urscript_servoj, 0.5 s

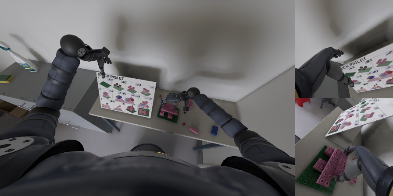R joints 27 35 -48 88 70 -57 -48, 478 -129 833, 0 0 -100, 26 97 0, 90, tips 15 -5 124, 24 100 125, 6 101 125, -10 42 56, -22 42 51. L joints 35 42 -17 117 40 -98 31, 535 282 1111, 0 0 -100, -100 0 0, 96, tips 15 12 123, 21 -106 124, 4 -106 125, -13 -107 122, -28 -104 102. Torso joints 812. Base. Camera 117 6 1508, 52 5 -85, 9 -100 0
servoj([0.4775, 0.6169, -0.8358, 1.5390, 1.2268, -0.9990, -0.8429]) # right
rq_move(15) # right
set_thumb([0.015, -0.005, 0.124]) # right
set_index([0.024, 0.100, 0.125]) # right
set_middle([0.006, 0.101, 0.125]) # right
set_ring([-0.010, 0.042, 0.056]) # right
set_little([-0.022, 0.042, 0.051]) # right
servoj([0.6140, 0.7405, -0.3025, 2.0455, 0.6946, -1.7028, 0.5335]) # left
rq_move(0) # left
set_thumb([0.015, 0.012, 0.123]) # left
set_index([0.021, -0.106, 0.124]) # left
set_middle([0.004, -0.106, 0.125]) # left
set_ring([-0.013, -0.107, 0.122]) # left
set_little([-0.028, -0.104, 0.102]) # left
set_torso([0.812])
set_base([0.000, 0.000, 0.0000])

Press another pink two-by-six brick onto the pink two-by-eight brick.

servoj([0.4698, 0.6034, -0.8379, 1.5044, 1.2265, -0.9793, -0.8642]) # right
rq_move(57) # right
set_thumb([0.018, 0.046, 0.118]) # right
set_index([0.022, 0.073, 0.127]) # right
set_middle([0.005, 0.077, 0.124]) # right
set_ring([-0.010, 0.043, 0.056]) # right
set_little([-0.021, 0.041, 0.052]) # right
servoj([0.6187, 0.7371, -0.3068, 2.0362, 0.6926, -1.7009, 0.5303]) # left
set_base([0.000, 0.000, 0.0005])
